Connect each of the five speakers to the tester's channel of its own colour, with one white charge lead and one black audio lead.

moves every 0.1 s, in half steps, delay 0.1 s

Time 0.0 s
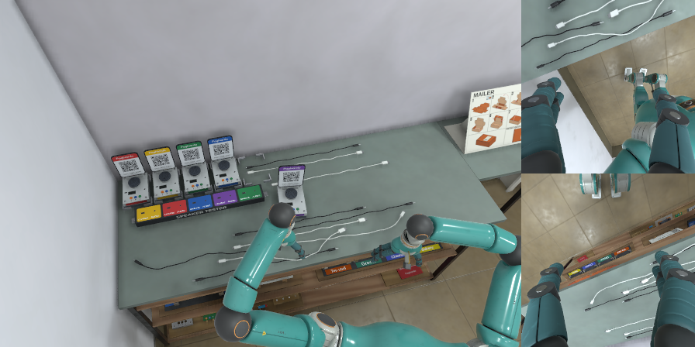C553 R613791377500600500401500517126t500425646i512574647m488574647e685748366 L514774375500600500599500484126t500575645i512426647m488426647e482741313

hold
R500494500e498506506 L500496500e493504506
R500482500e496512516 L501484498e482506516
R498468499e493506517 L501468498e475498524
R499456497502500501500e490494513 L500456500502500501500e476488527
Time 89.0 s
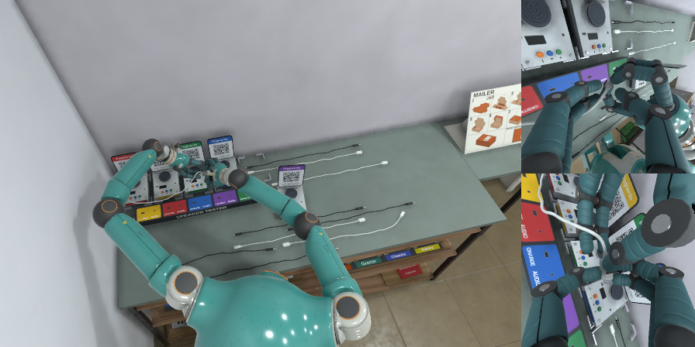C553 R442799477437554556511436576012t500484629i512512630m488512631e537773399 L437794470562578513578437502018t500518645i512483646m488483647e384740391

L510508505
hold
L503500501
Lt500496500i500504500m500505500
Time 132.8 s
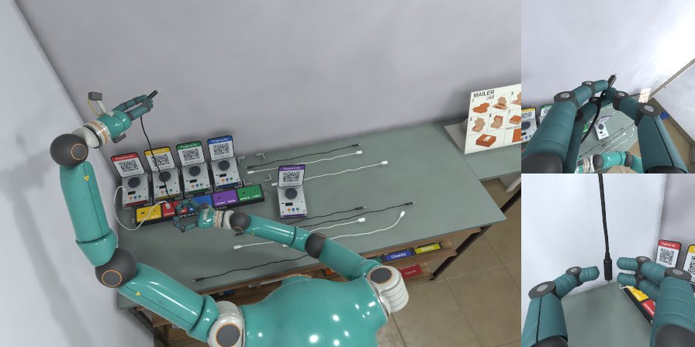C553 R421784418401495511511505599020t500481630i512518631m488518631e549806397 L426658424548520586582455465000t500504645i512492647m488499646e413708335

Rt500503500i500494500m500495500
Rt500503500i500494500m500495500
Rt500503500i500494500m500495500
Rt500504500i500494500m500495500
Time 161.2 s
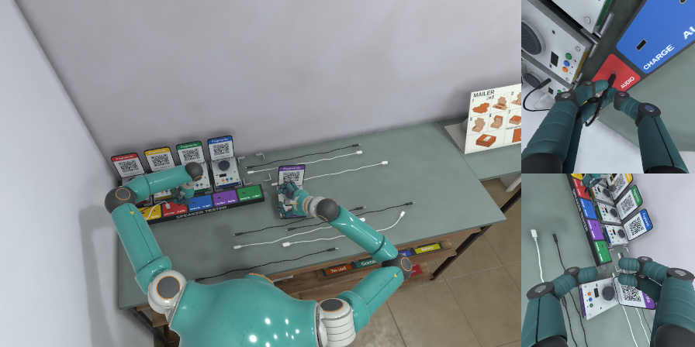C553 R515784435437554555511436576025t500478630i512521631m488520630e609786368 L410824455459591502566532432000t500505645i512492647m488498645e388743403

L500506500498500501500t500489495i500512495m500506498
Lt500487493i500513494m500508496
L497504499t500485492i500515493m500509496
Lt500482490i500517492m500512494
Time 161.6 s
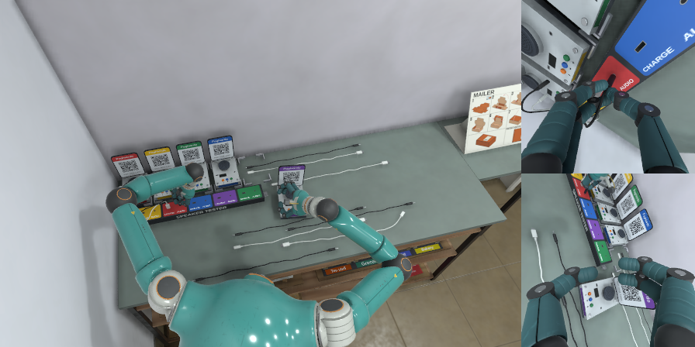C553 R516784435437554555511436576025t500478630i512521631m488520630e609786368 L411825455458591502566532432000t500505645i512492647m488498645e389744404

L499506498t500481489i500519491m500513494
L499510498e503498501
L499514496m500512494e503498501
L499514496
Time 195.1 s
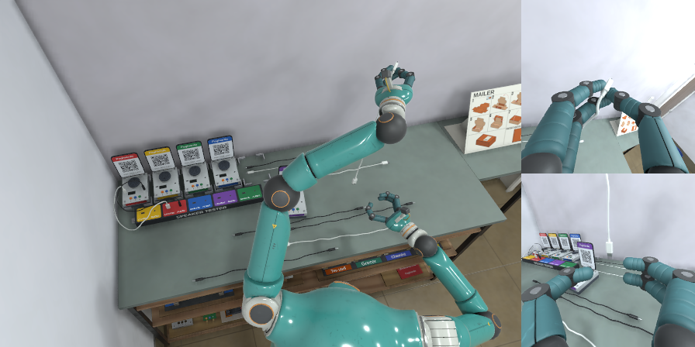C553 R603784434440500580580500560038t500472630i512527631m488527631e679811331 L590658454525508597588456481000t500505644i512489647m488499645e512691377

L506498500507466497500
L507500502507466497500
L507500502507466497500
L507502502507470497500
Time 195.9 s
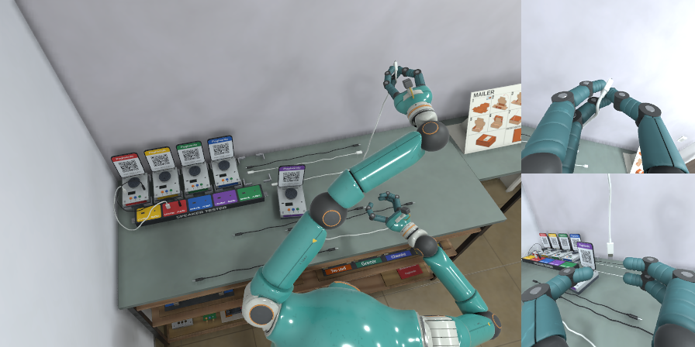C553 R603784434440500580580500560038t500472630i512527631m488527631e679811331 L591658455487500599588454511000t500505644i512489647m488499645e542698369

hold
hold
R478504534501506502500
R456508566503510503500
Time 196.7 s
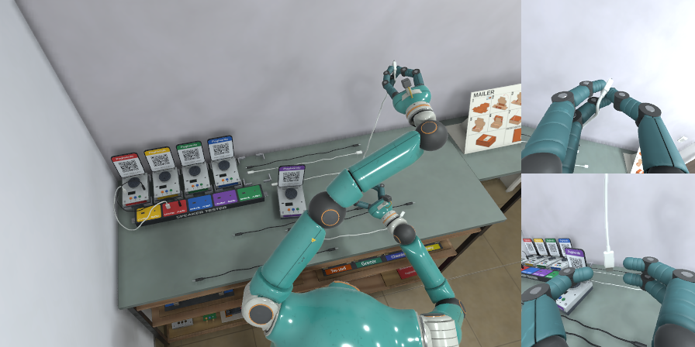C553 R592786450447497585585501553038t500472630i512527631m488527631e660823345 L591658455487500599588453511000t500505644i512489647m488499645e541697369

hold
hold
hold
hold
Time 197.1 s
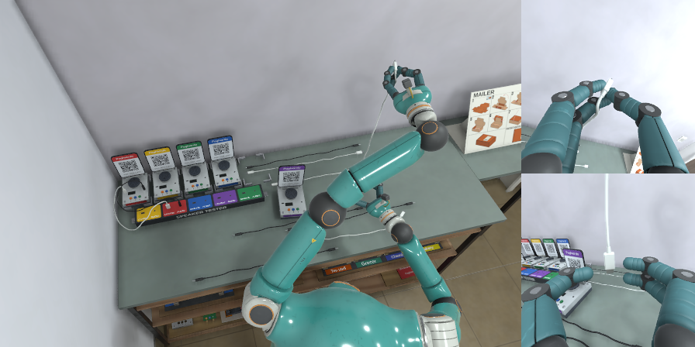C553 R592786451448497585585501552038t500472630i512527631m488527631e658824346 L591658455488500599588454511000t500505644i512489647m488499645e541697369

R490502514502486499500t500503500m500499500
R485504529503478501500t500505498i500498499m500498499
R490502531503486501500t500504500i500497500m500496500
R491502521t500501500i500499500m500499500
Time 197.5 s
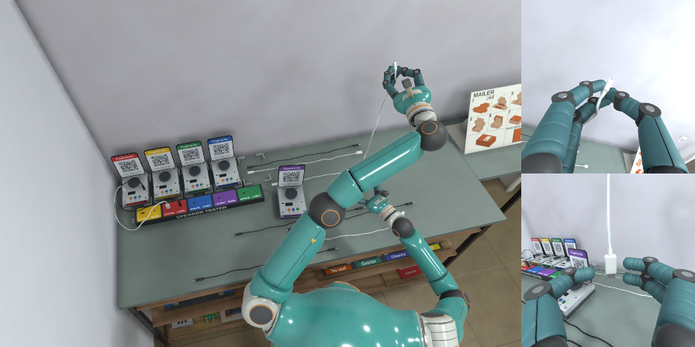C553 R590786455440496580580501560034t500475629i512526630m488526630e663817350 L591658455488500599588454511000t500505644i512489647m488499645e541697369

R493500509500498500500t500502499i500498499m500498499
Rt500504498i500497499m500497499
hold
R500500500t500500501i500498501m500498501
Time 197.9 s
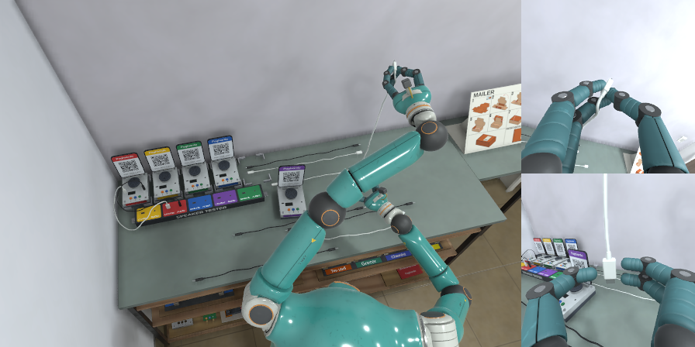C553 R588786457439495579579501561028t500478628i512523630m488523630e664814353 L591658455488500599588454511000t500505644i512489647m488499645e541697369

Rm500500501
Rt500497502i500501501
Rt500499501i500500501m500499500
hold
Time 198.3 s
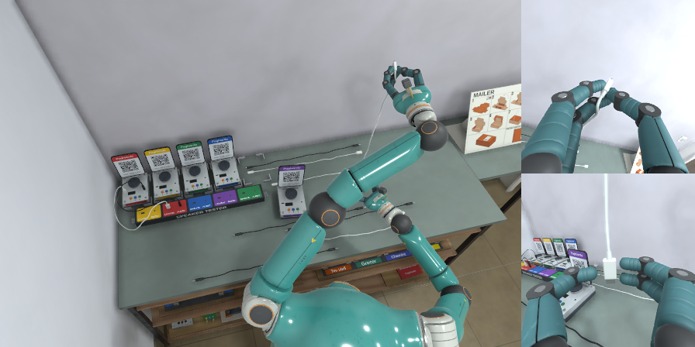C553 R588786457439496579579501561028t500477629i512522630m488522631e664814353 L591658455488500599588454511000t500505644i512489647m488499645e541697369

Ri500499500
Rt500504500i500496500m500496500
Rt500505500i500494500m500495500
Rm500495500
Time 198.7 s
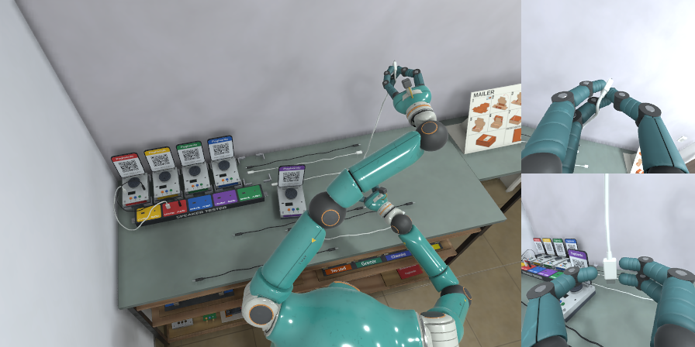C553 R588786457439496579579501561025t500479630i512521631m488520630e664814353 L591658455488500599588454511000t500505644i512489647m488499645e541697369

Rt500503500i500495500m500495500
Rt500502500i500494500m500495500
Rt500503500m500495500
Rt500503500i500494500m500495500
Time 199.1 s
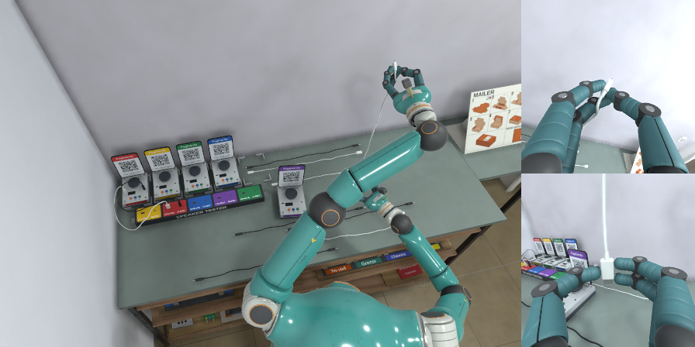C553 R588786457439496579579501561015t500483630i512514631m488515631e664814353 L591658455488500599588454511000t500505644i512489647m488499645e541697369

Rt500499500i500499500m500499500
Rt500501498i500498498m500499499
Rt500503497i500497497m500498498
R500496500t500506496i500496497m500497497
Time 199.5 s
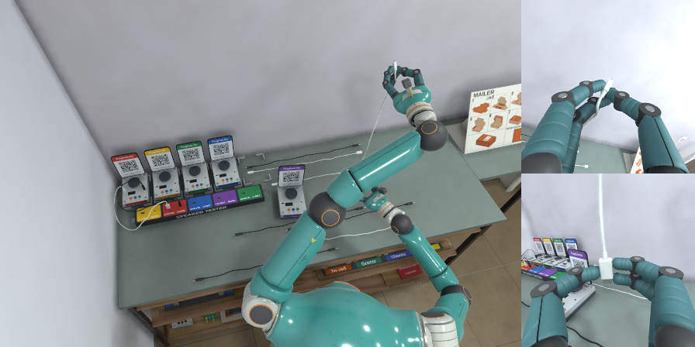C553 R588786457439496579579501561013t500482630i512513631m488513631e664814353 L591658455488500599588454511000t500505644i512489647m488499645e541697369

R500480500m500497498
R500466500t500505498m500496498
R500474500i500496499m500496499
R500492500
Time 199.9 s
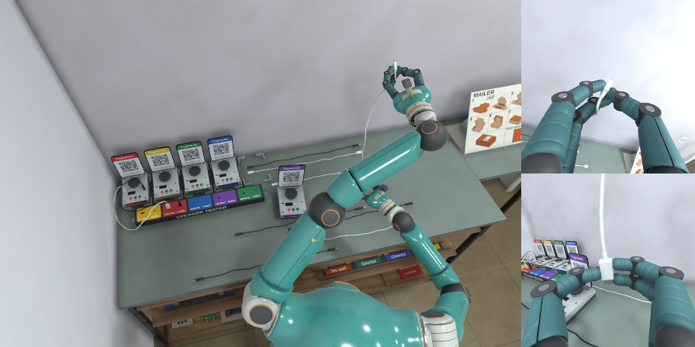C553 R588782457439495579579501561012t500484628i512512630m488513630e664813354 L591658455488500599588454511000t500505644i512489647m488499645e541697369

hold
hold
B500501500
B500504500
B499509500
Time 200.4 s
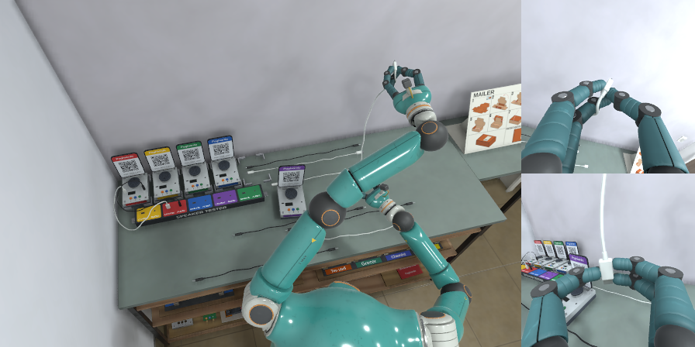C553 R588781457439496579579501561012t500484629i512512631m488513630e664813354 L591658455488500599588454511000t500505644i512489647m488499645e541697369

B499514500
B499518500
B498522500
B498525500
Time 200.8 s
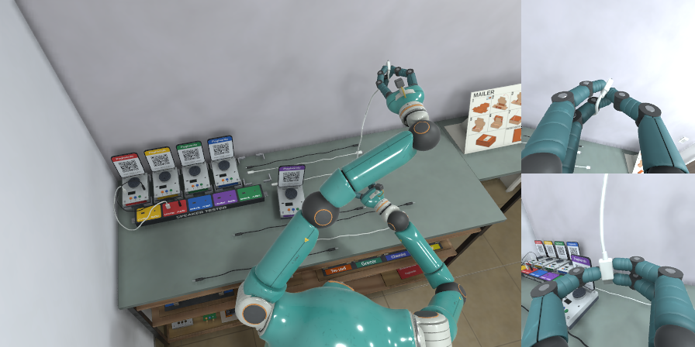C553 R583781457439496579579501561012t500484629i512512631m488513630e658813355 L585658455488500599588454511000t500505644i512489647m488499645e535697370

B498528500
B498531500
B498533500
B497535500
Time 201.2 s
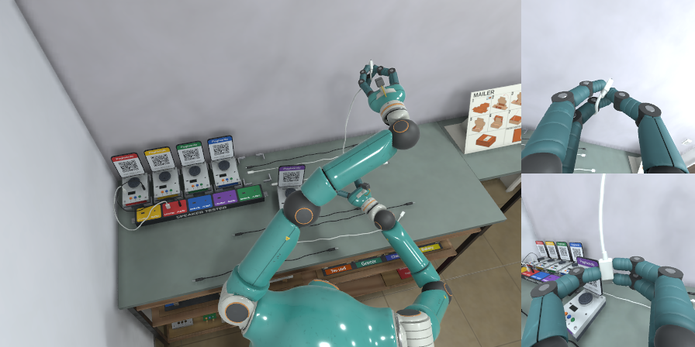C553 R571781458439496579579501561012t500484629i512512631m488513630e646813356 L573658456488500599588454511000t500505644i512489647m488499645e523697371

R500498500 B497537500
B497537500
B497537500
B497536500
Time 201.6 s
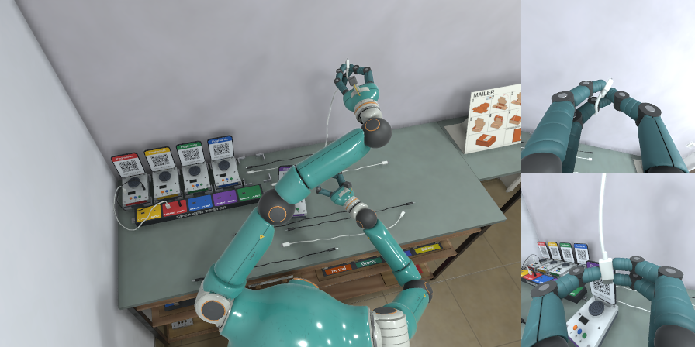C553 R554781459439496579579501561012t500484629i512512631m488513630e630813357 L557658458488500599588454511000t500505644i512489647m488499645e507697372

L502500499 B498535500
B498534500
B498532500
B498529500
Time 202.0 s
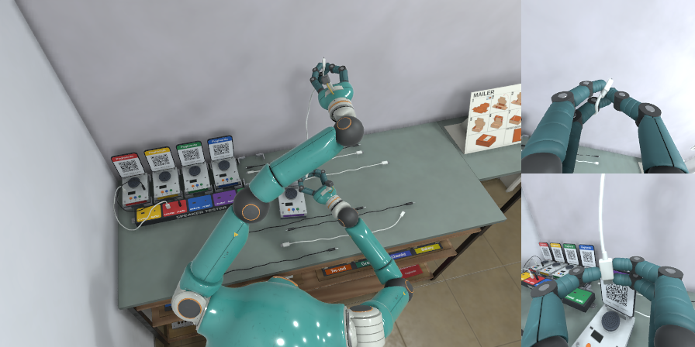C553 R539781461439496579579501561012t500484629i512512631m488513630e614813358 L541658459488500599588454511000t500505644i512489647m488499645e491697373

B498525500
B498522500
B498518500
Rt500504499i500495497m500495497 B499514500
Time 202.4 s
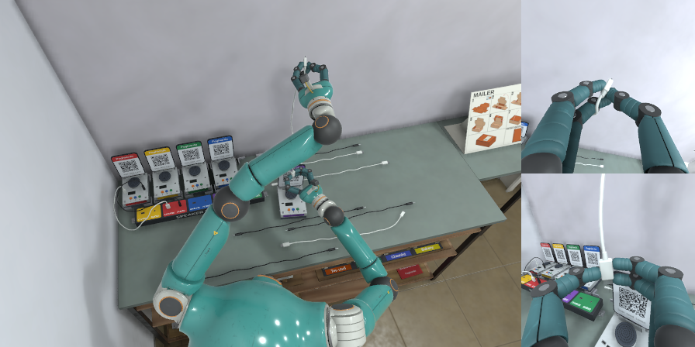C553 R526781462439496579579501561012t500484629i512512631m488513630e601813359 L529658460488500599588453511000t500505644i512489647m488499645e478697374

B500509500
B500505500
hold
hold
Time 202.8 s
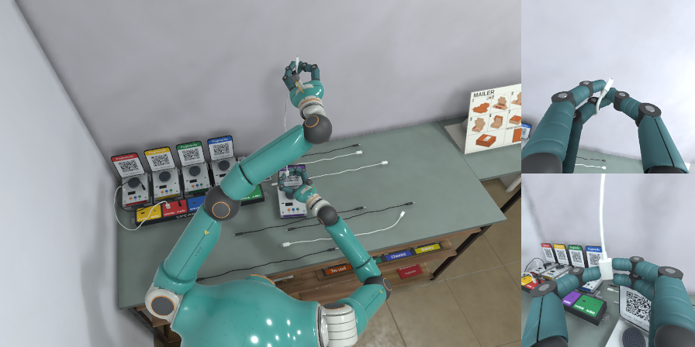C553 R523781462439496579579501561012t500483629i512512630m488512630e598813360 L525658460488500599588453511000t500505644i512489647m488499645e475697374

hold
hold
hold
hold
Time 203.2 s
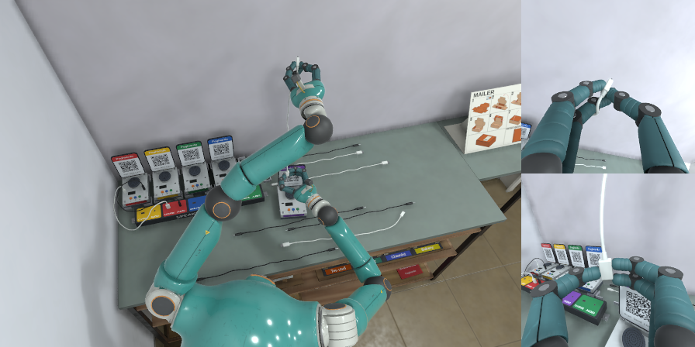C553 R523781462439496579579501561012t500483629i512512630m488512630e598813360 L525658460488500599588454511000t500505644i512489647m488499645e475697374

hold
hold
hold
hold
L492524501
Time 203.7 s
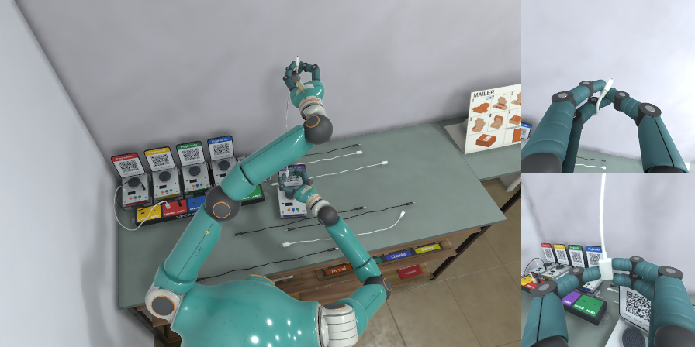C553 R523781462439496579579501561012t500483629i512512630m488512630e598813360 L525658460488500599588454511000t500505644i512489647m488499645e475697374

L480550503
L459570509498500501500t500486493i500515494m500507496
Ri500496499m500496499 L446580510495500504500t500483491i500518493m500510495e406496550
L439582508487498511500t500479488i500521491m500513493
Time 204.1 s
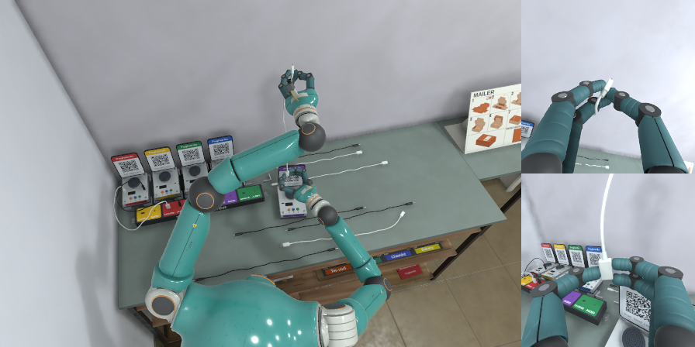C553 R523781462439496579579501561012t500483629i512512630m488512630e598813359 L521668461487500599588454511000t500505644i512489647m488499645e462694380

L437582509477494519500t500477486i500523489m500515492
L435580509473494525500t500475483i500525487m500516490
L431580511471496526500t500474482i500526486m500517490
L428580512471496524500
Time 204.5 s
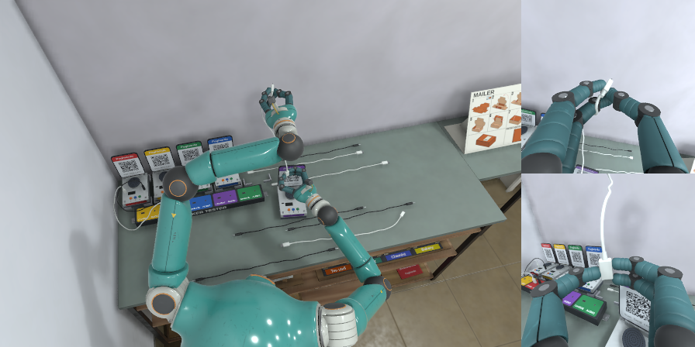C553 R523781462439496579579501561012t500483629i512512631m488512630e598813360 L506686463484512598593468519000t500504644i512489647m488501644e445694387

L428578512471496524500
L428578512471498524500
L430578511470500524500t500475483i500525487m500515491
L427576510470502524500t500480488i500521490m500511494
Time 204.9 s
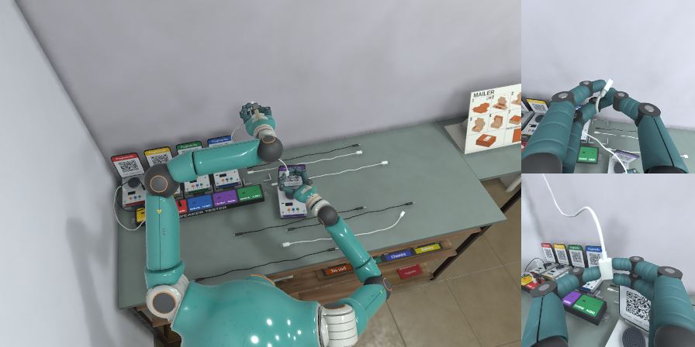C553 R523781462439496579579501561012t500483629i512512631m488512630e598813360 L490704465478529593596490525000t500503644i512489647m488501643e432697391

R500498500 L425576511468502523500t500486492i500516493m500506497
R491482499 L426576513467502521500t500489494i500514494m500504498
R480460497 L426576513470504522500e448518504
R453450494502500493500 L424576514469506520500t500488494
